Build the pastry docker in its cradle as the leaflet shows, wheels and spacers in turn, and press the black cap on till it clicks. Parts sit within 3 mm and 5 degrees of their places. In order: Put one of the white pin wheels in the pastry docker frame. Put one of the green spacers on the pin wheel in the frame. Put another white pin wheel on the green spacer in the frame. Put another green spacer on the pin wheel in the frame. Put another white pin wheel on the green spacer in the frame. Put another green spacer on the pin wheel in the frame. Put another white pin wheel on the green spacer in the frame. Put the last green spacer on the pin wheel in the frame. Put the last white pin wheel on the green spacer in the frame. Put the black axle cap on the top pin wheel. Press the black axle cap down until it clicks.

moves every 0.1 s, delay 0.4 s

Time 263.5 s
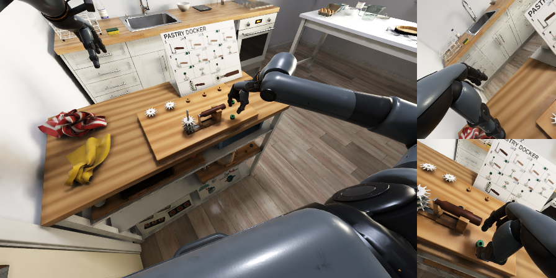C552 R530604370485598492460501592019t517521623i526571625m506544575r487540567e612557288 L406562390500600500528500404096t517513622i529394623m506393625r482393621e400530281

hold
hold
R499505505
R499512510
R499518513
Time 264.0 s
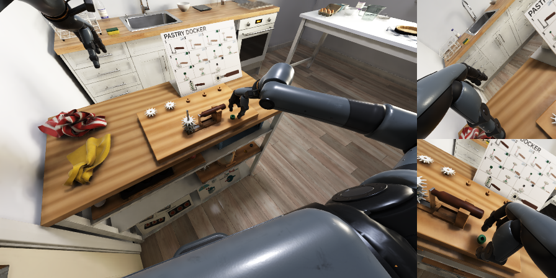C552 R531609370484598492460501592019t517521623i526571625m506544575r487540567e613559287 L406562390500600500528500404096t517513622i529394623m506393625r482393621e400530281

R499519513
R499517509
R500512504t500503500i500497500
R500507500t500505500i500495500
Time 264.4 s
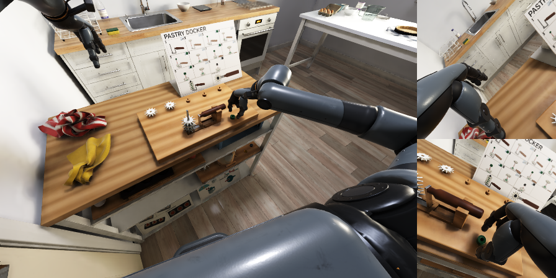C552 R530613373484598492460501592019t517521623i526571625m506544575r487540567e611562289 L406562390500600500528500404096t517513622i529394623m506393625r482393621e400530281

R500504499
Rt500504500i500495500
Rt500504500i500495500
Ri500495500
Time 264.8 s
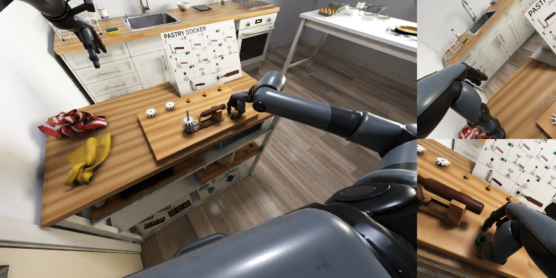C552 R530619376484598492460501592018t517522623i526570625m506544575r487540567e609567291 L406562390500600500528500404096t517513622i529394623m506393625r482393621e400530280

Rt500504500i500495500
Rt500501500i500498500
Rt500504499i499495498m500500498r500500499
R500499500t501508498i500491497m500500497r500500497
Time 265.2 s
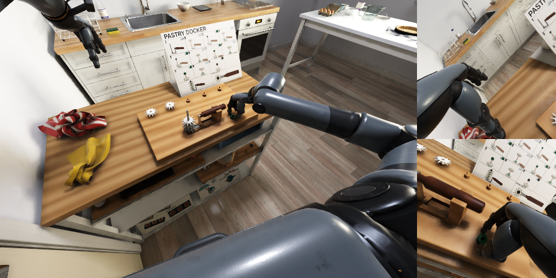C552 R530620376484598492460501592010t517527623i525564625m506544575r487540567e609568291 L406562390500600500528500404096t517513622i529394623m506393625r482393621e400530281

R500490500t501510497i499490496
R500477500t501511497i499490497m500500497r500500497
R498462499m500500497r500500497
R495452498500499500500t502510498m500500497r500500497
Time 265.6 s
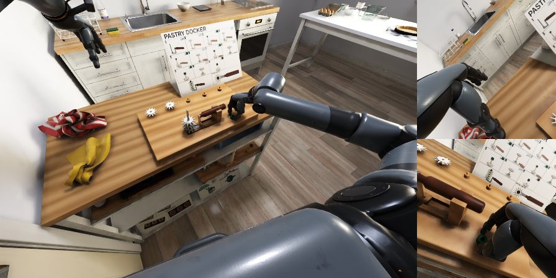C552 R530620376484598492460501592008t517528624i525562625m506544574r487540566e609568291 L406562390500600500528500404096t517513622i529394623m506393625r482393621e400530281

R486452496500496500500t503510498m500500497r500500497
R477459493500491500500
R468471491500486500500t504510498m500500497r500500497
R461479489499483500500
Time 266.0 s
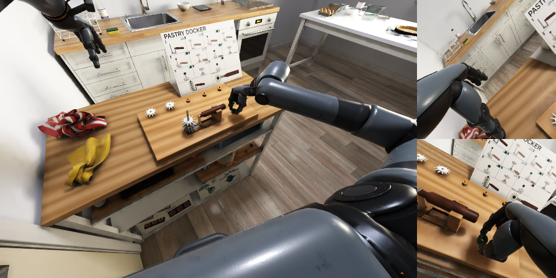C552 R530608376484598492460501592006t515529623i525561625m506544571r487540562e610564291 L406562390500600500528500404096t517513622i529394623m506393625r482393621e400530280

R457485487499481500500m500500497r500501497
R454487486500481500500
R453488486500481500500e473505525
R453488486500481500500m500501498r500501499
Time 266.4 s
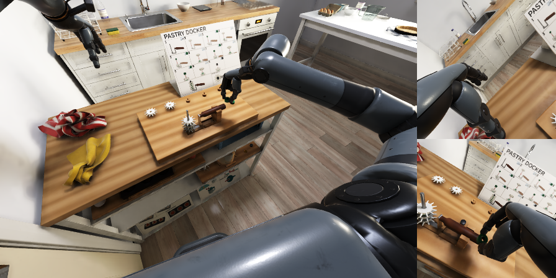C552 R519592373486598490447501585006t516529623i525561625m506544567r487540559e607560296 L406562390500600500528500404096t517513622i529394623m506393625r482393621e400530281

R454489486500481501500
R455489486500482501500
R465491489500486500500
R477494492500491500500
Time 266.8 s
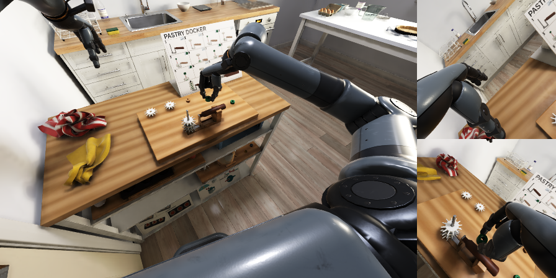C552 R499587367490598486425502566007t516529623i525561625m506544565r487541557e596563308 L406562390500600500528500404096t517513622i529394623m506393625r482393621e400530281

R488497495500495501500
hold
hold
hold
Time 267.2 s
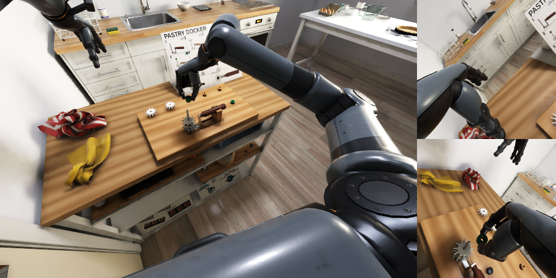C552 R482583362494598484412502547007t516529623i525561625m506545563r487542556e583564317 L406562390500600500528500404096t517513622i529394623m506393625r482393621e400530280

R502507496
R504514491
R504517492
R502517495
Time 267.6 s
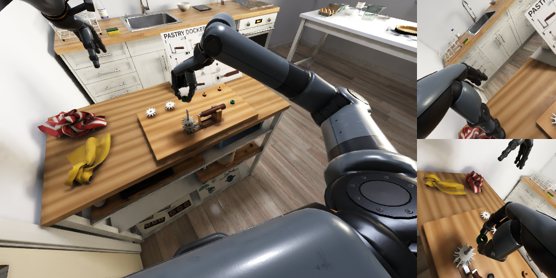C552 R480582362493598483410501544007t516529623i525561625m506545563r486542556e580564319 L406561390500600500528500404096t517513622i529394623m506393625r482393621e400530281

R500514499
R497510501
R497506502
R499505501
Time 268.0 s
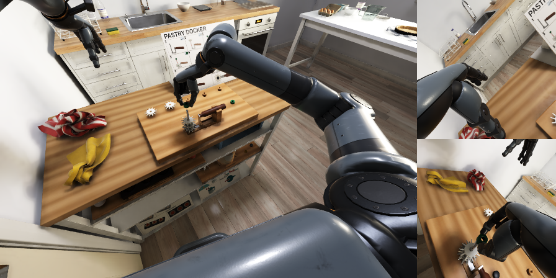C552 R482588359493598484410501544007t516529623i525561625m506545563r486542556e582567317 L406561390500600500528500404096t517513622i529394623m506393625r482393621e400530281

hold
hold
hold
R501512499
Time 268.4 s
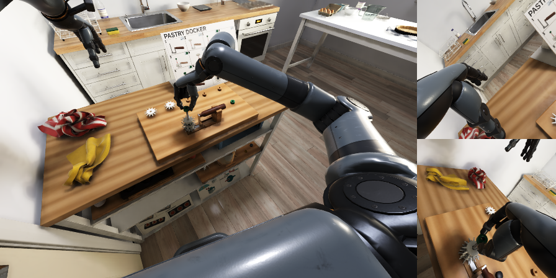C552 R481592359493598483410501544007t516529623i525561625m506545563r486542556e582569316 L406562390500600500528500404096t517513622i529394623m506393625r482393621e400530280

R502523498
R501525498
R501520499t502508498i499492497
R500513499t501503499i500497499
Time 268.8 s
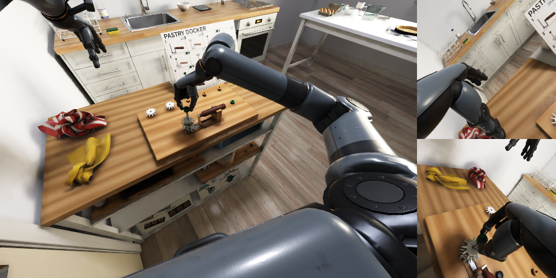C552 R481593359493598484410501544007t516529623i525561625m506545563r486542556e582569316 L406561390500600500528500404096t517513622i529394623m506393625r482393621e400530281

R500506500t500499500i500501500
R500501500t500499500i500501500
Rt500498500i500502500
Rt500498500i500502500
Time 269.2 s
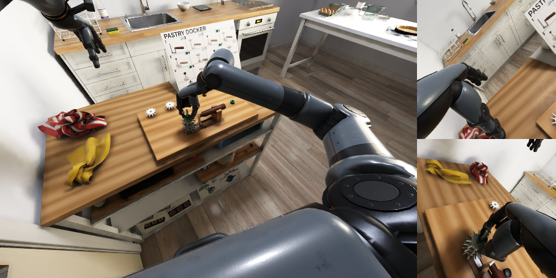C552 R482603359493598483410501544007t516529623i525561625m506545563r486542556e583573314 L406561390500600500528500404096t517513622i529394623m506393625r482393621e400530280

Rt501494500i501507500m500500502r500499502
Rt501496500i501506500m500499505r500499505
Rt500498500m500498507r500498506
R500498500i500501500m500499508r500498506
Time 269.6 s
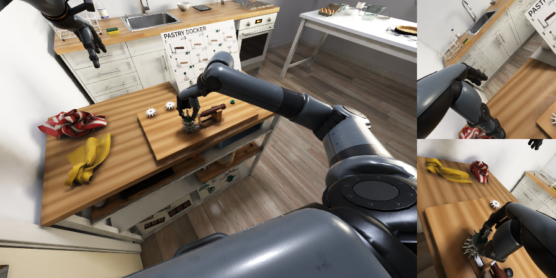C552 R482604359493598483410501544011t516527623i525563625m506545563r486542556e584573314 L406561390500600500528500404096t517513622i529394623m506393625r482393621e400530281

R500490500m500500506r500499505
R500480500t500498500i500502500m500501504r500500504
R500467500t501492500i501508500
R498458502500501500500t500487500i501513500m500500501
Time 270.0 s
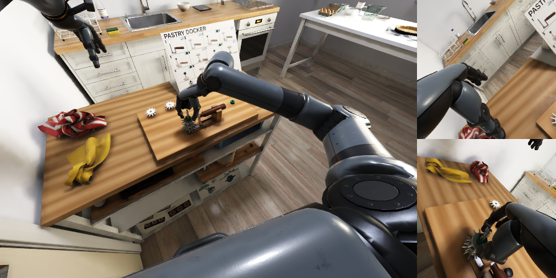C552 R482603359493598483410501544017t517523623i526569625m506543569r487540561e584573314 L406561390500600500528500404096t517513622i529394623m506393625r482393621e400530281

R492464511500505500500t500488500m500500501e488483511
R484478520500509500500e482487512
R479501528499513500500
R475521532499516500500i500501500
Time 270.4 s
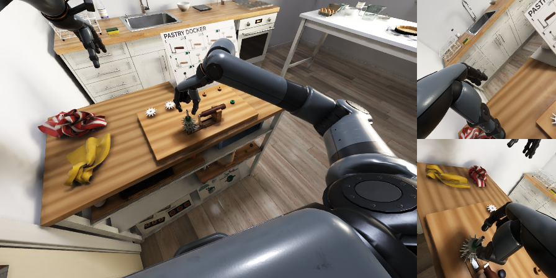C552 R481593359493598484410501545023t517519624i526574625m506544574r487540566e583570315 L406562390500600500528500404096t517513622i529394623m506393625r482393621e400530280

R474532534499517501500
R474534534500516501500
R474535533500516501500
R475533531500516501500
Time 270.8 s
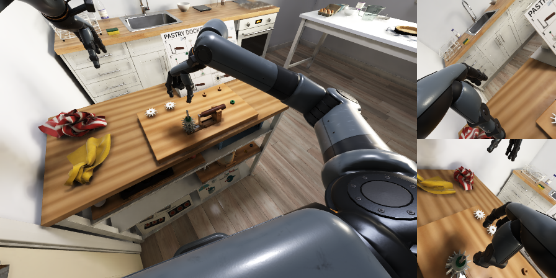C552 R475588369491598483418502557037t517510623i527582625m506544575r487540566e576566320 L406562390500600500528500404096t517513622i529394623m506393625r482393621e400531281

R480527525500513501500
R486519517501509500500
R493510509
hold
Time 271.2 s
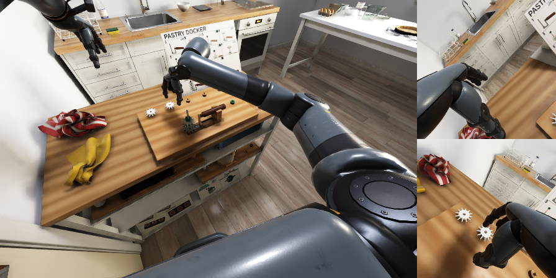C552 R464601383486598484434503575037t517509623i527583625m506544575r487540566e563570323 L406562390500600500528500404096t517513622i529394623m506393625r482393621e400530280

hold
hold
R498508506
R495515512
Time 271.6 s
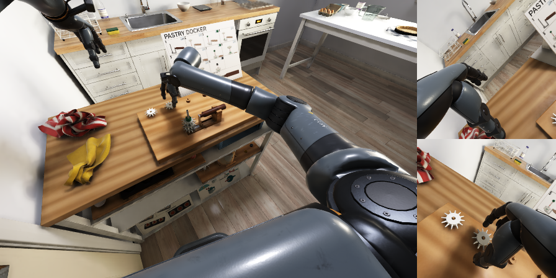C552 R459608390484598486442503582037t517509623i527583625m506544575r487540566e553573324 L406562390500600500528500404096t517513622i529394623m506393625r482393621e400530280

R495520513500499500500
R496520510
R498518506
R499514502t500503500i500497500
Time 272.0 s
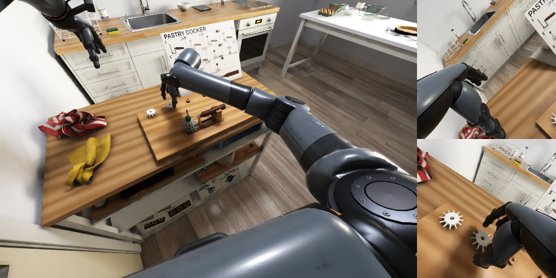C552 R458610392484598486443502582037t517509623i527583625m506544575r487540566e552573324 L406562390500600500528500404096t517513622i529394623m506393625r482393621e400531281

R500509500t500508500i499492500
R500505500t500512500i499488500
Rt500511500i499493500
Rt501503500m500500499
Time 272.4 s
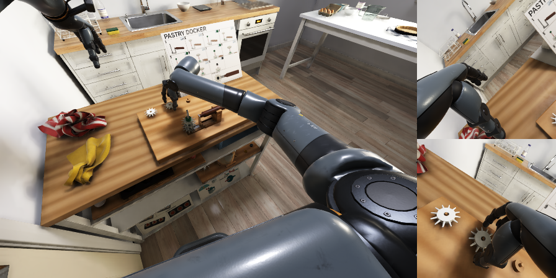C552 R457618395485598486442502581037t517509623i527583625m506544575r487540566e547575323 L406562390500600500528500404096t517513622i529394623m506393625r482393621e400530280

Rt501505499i500495498m500500497r500500497
Rt501505499
Rt500508499i499492499m500500497r500500497
Rt500508499m500500497r500500497
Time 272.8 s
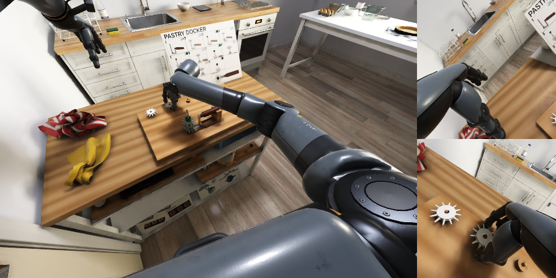C552 R457620395484598486442502581025t516517624i526574625m506544575r487540566e547576323 L406562391500600500528500404096t517513622i529394623m506393625r482393621e400531281

Rm500500497r500500497
Rt501508499i500494499m500500497
R500499500m500500497r500500497
R500491500m500500497
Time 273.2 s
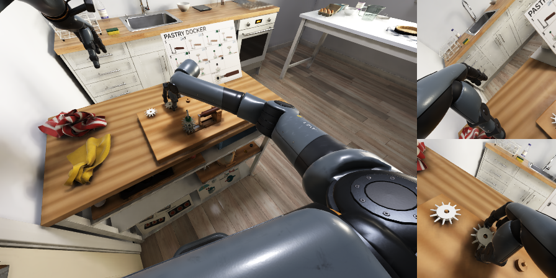C552 R457620395484598486442502581022t517518623i526570624m506544572r487540563e547576323 L406562390500600500528500404096t517513622i529394623m506393625r482393621e400531281

R502481498500499501500m500500497r500501498
R508470490501495500500t501504500i500497500e518489504
R515464479502491499500m500501500r500501500
R522463471502488499500m500500502r500501502
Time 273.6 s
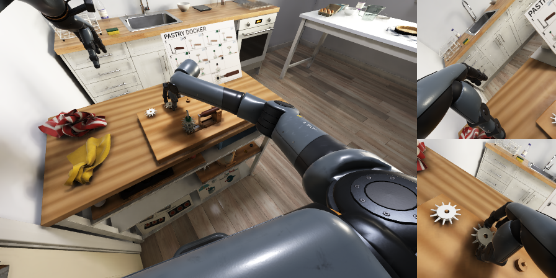C552 R457620395485598486442502581020t517520623i526570625m506544568r487540560e547576323 L406562390500600500528500404096t517513622i529394623m506393625r482393621e400530281

R526466465501485499500i500495499
R528468463501483498500t500506500r500500501
R527468463502483498500t500507499i499494498m500500499
R527469463502484498500i500493499r500500498
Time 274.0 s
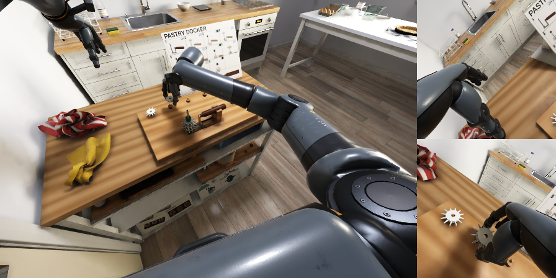C552 R461606389486598487435500576021t517520623i526571625m506544566r487541558e554572324 L406562390500600500528500404096t517513622i529394623m506393625r482393621e400530281

R526470465501484498500t501509499i499492499m500500498r500501498
R521476472501487499500m500501498r500501498
R514483480500491499500m500501498r500501498
R507492490499495499500e507494498
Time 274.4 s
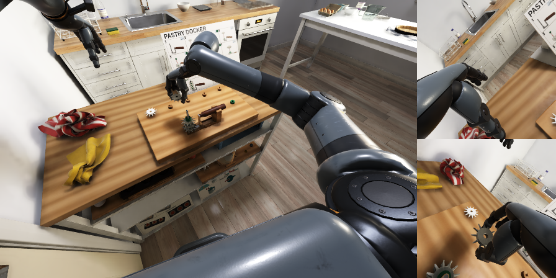C552 R472593374491599489419500559020t516520624i526570624m506544567r487541560e570569321 L406562390500600500528500404096t517513622i529394623m506393625r482393621e400530280

Rt501506499i499494499e502496500
Rt501505499i500496499m500499501r500499502
Rt501504499m500499503r500499503
R501500499t501503500i500497500m500499504r500499504
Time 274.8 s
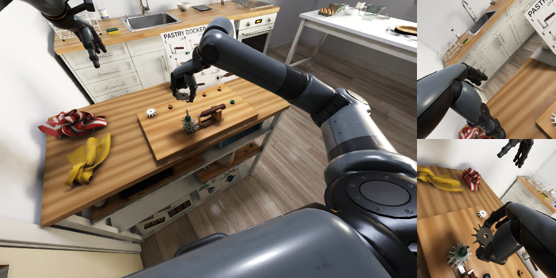C552 R480584363494599489411500545020t516521624i526570625m506545565r486543557e580565319 L406561390500600500528500404096t517513622i529394623m506393625r482393621e400530281

R502504496501500499500t501505499i500495499m500499504r500499503
R503510493502500498500i500496499m500500502
R504515489502500497500
R505517488502500496500
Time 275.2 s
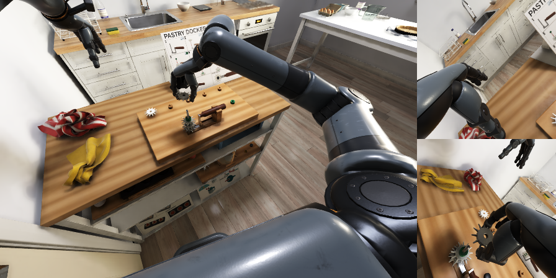C552 R480584363495599489410501544020t516520623i526570625m506544566r487542559e580564318 L406562390500600500528500404096t517513622i529394623m506393625r482393621e400530280

R503517491
R501514496501500498500
R499511500
R497509502500500500500
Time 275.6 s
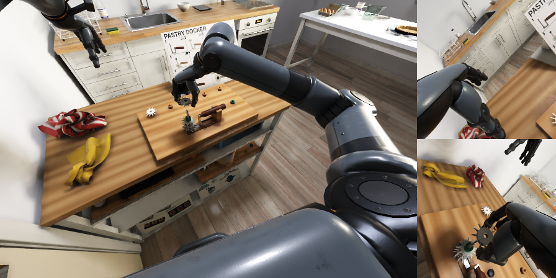C552 R482589359498600491411503545020t516520623i526570625m506544569r487541561e582565317 L406561390500600500528500404096t517513622i529394623m506393625r482393621e400530281

R498507502
R500504501
R500502500
hold
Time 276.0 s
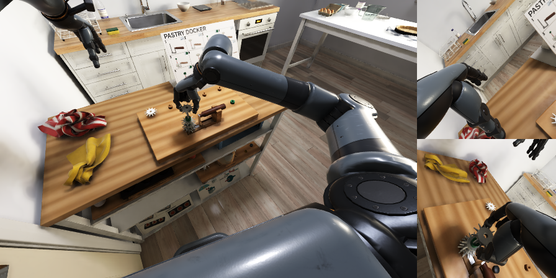C552 R482594358501600492411504545020t516521623i526570625m506544569r487541561e583567316 L406561390500600500528500404096t517513622i529394623m506393625r482393621e400530281

hold
hold
R501508499
R502516498
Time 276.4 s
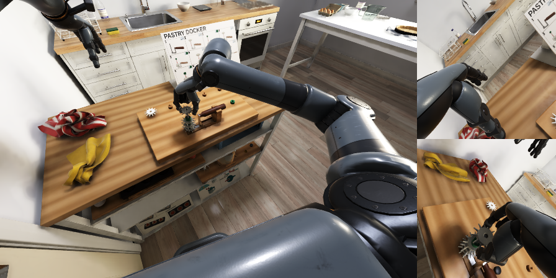C552 R482596359501600492411504545020t516520623i526570625m506544569r487541561e583568316 L406561390500600500528500404096t517513622i529394623m506393625r482393621e400530281

R502518498
R501515499
R500509500t501501500i500501500m500500501r500500501
R500505500t501493501i501508501m500500504r500500504
Rt500489500i501513500m500500505r500499505
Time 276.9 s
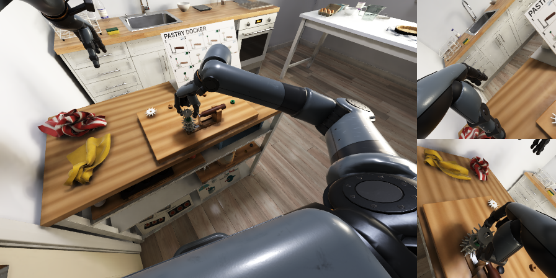C552 R482600358501600492411504545020t516521623i526570625m506544569r487541561e584569315 L406561390500600500528500404096t517513622i529394623m506393625r482393621e400530281

Rt500488500i501512500m500500505
Ri501508500
Rt500497500i500503500
hold
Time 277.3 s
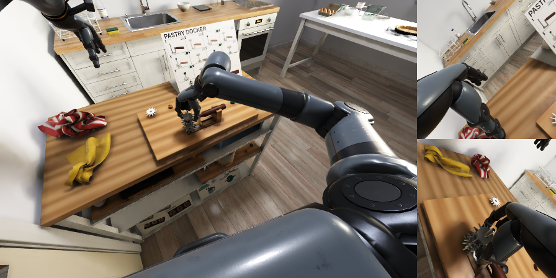C552 R482604358501600492411504545025t517518624i526575625m506544571r487541564e584571314 L406562390500600500528500404096t517513622i529394623m506393625r482393621e400530281

Ri500499500
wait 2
R500490500
R500479500t500502500i500498500
R500466500t500508500i499493500
R503459502t500511500i499489500
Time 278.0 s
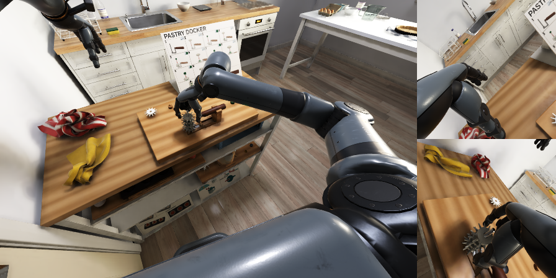C552 R482604358501600492411504545039t517508623i527584625m506544575r487540566e584571314 L406561390500600500528500404096t517513622i529394623m506393625r482393621e400530281

R514461510500502501500t500510500i499489500e505479502
R526471520499505501500t500507500i499494500
R535492527498507502500t500501500i500497500
R539511530498508502500t500501500
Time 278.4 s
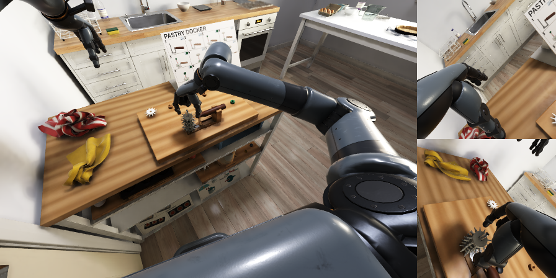C552 R482596358501600492411504545036t517510623i527582625m506544575r487540566e583568316 L406562390500600500528500404096t517513622i529394623m506393625r482393621e400530280

R540521531498508502500i500496499m500500499
R539523530498507502500t500502500i500500499m500499500
R539524530499507501500i500501500m500499500
R539523530499508501500t500501500m500500501
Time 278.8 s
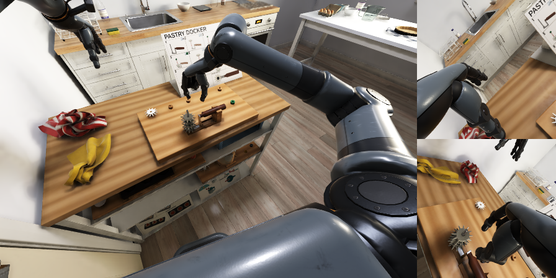C552 R492585365498600491414503550021t517520624i526572625m506544575r487540566e588562314 L406562390500600500528500404096t517513622i529394623m506393625r482393621e400531281

R540523530499508502500
R540523530499508502500m500501500
R538522529499507501500
R536522528499507501500
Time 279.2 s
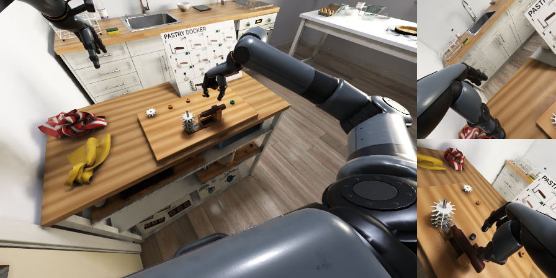C552 R509594378494599489419502559019t517521624i526570624m506543575r487540566e595564309 L406562390500600500528500404096t517513622i529394623m506393625r482393621e400531280

R529517522499506501500
R520512515499504501500e499500501
R510505507500502500500
R503501502
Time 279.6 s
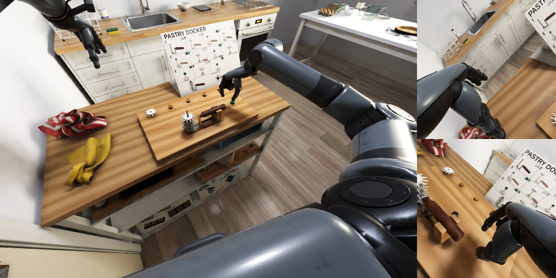C552 R526604390490599488427501568020t517521624i526572625m506544575r487540566e597566306 L406562390500600500528500404096t517513622i529394623m506393625r482393621e400531280

R500499500
hold
R499501501
R498506505
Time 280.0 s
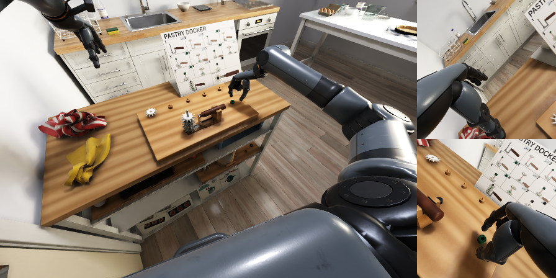C552 R535609397488598487431501572020t517521624i526572625m506544575r487540566e596567306 L406562390500600500528500404096t517513622i529394623m506393625r482393621e400530280

R495511509
R493516511
R494519510
R496517507
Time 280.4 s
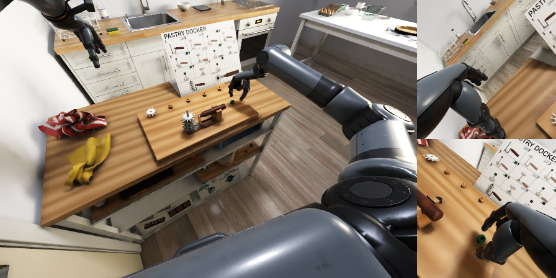C552 R535609398488598487431501572020t517521624i526572625m506544575r487540566e596567307 L406562390500600500528500404096t517513622i529394623m506393625r482393621e400530281

R498512503t500503500i500497500
R500507500t500505500i500494500
R500504499
Rt500504500i500494500
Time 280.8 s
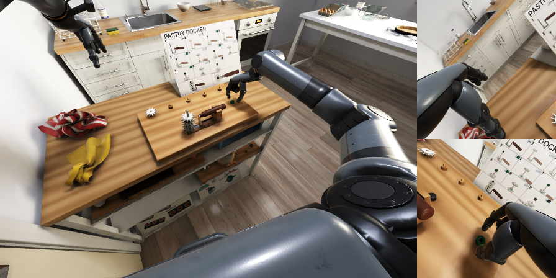C552 R533616402488598487431501572020t517521624i526572625m506544575r487540566e591570310 L406562390500600500528500404096t517513622i529394623m506393625r482393621e400530280

Rt500504500i500494500
Rt500504500i500494500
Rt500504500i500494500
Rt500501499i500497499
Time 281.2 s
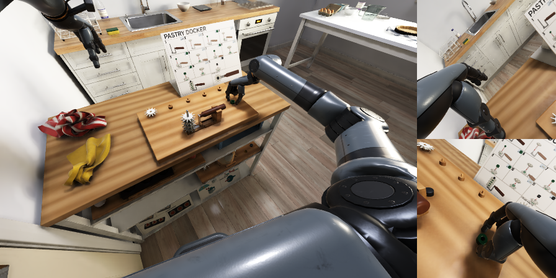C552 R533619403488598487431501572014t517525624i525567625m506544575r487540566e590572310 L406562390500600500528500404096t517513622i529394623m506393625r482393621e400530281

Rt500505499i499494498m500500499r500500499
R500499500t501510497i499491496m500500497r500500497
R500490500t501512497i499490496
R498479498t502512497m500500497r500500497
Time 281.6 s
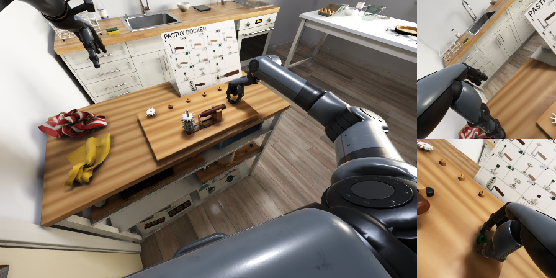C552 R533619403488598487431501572009t517528624i525562626m506544575r487540566e590572310 L406562390500600500528500404096t517513622i529394623m506393625r482393621e400530281

R489468491500498500500i499490497m500500497r500500497
R479464482500496500500m500500497r500500497
R469468475500494500500m500500497r500500497
R464476470500492500500
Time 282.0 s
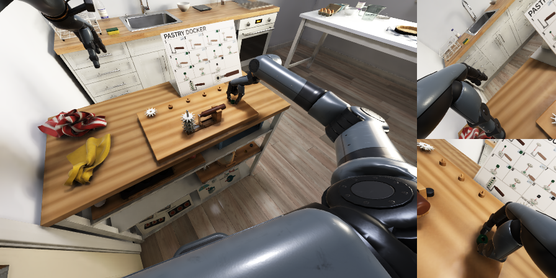C552 R533618402488598487431501573007t516529623i525560625m506544573r487540564e590571310 L406562390500600500528500404096t517513622i529394623m506393625r482393621e400530280

R461479468499492500500m500500497r500501497e500495501
R460480468499492500500e497494504
R460480468499492500500e494494506
R460480467500492501500m500500497r500501499
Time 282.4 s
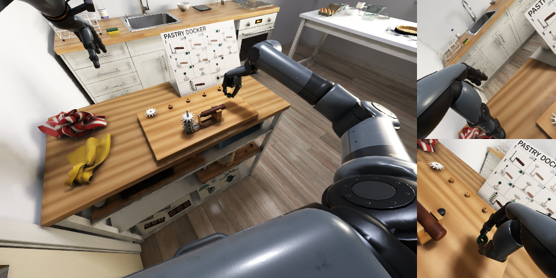C552 R524604396489599487427501569007t516529623i525561625m506544569r487540561e592567310 L406562390500600500528500404096t517513622i529394623m506393625r482393621e400530281

R461480467500492501500
R461479467499492500500
R461480468499493500500t503510498m500501499r500501499
R463481470500493500500
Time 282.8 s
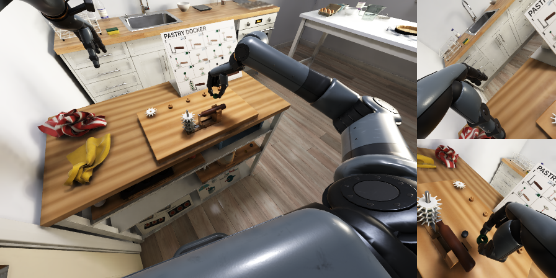C552 R507596383491599485420502560007t516529623i525561625m506544566r487541558e591565311 L406562390500600500528500404096t517513622i529394623m506393625r482393621e400530281

R471485476500494500500
R480489484500496500500
R490495492
R497498497500499501500
